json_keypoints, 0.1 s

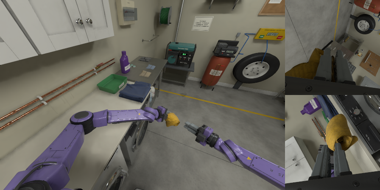R 511 -188 154, 63 75 -21, -37 6 -93, 12. L 607 -81 122, 58 -63 -51, 52 -20 83, 11. Base. Head 11 40. Camera 133 17 674, 75 15 -64, 20 -98 0
{"right": {"points": [435.3, -277.3, 178.9, 517.0, -188.5, 168.7, 504.9, -186.7, 138.7]}, "left": {"points": [537.5, -5.4, 183.5, 615.2, -84.5, 134.9, 599.0, -78.3, 109.0]}, "base": [0.0, 0.0, 0.000], "head": [0.201, 0.700]}

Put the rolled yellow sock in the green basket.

{"right": {"points": [435.2, -277.5, 178.9, 516.9, -188.7, 168.7, 504.8, -186.9, 138.7]}, "left": {"points": [537.5, -5.6, 183.7, 613.7, -84.2, 132.9, 600.1, -78.9, 111.2]}, "base": [0.0, 0.0, -0.022]}
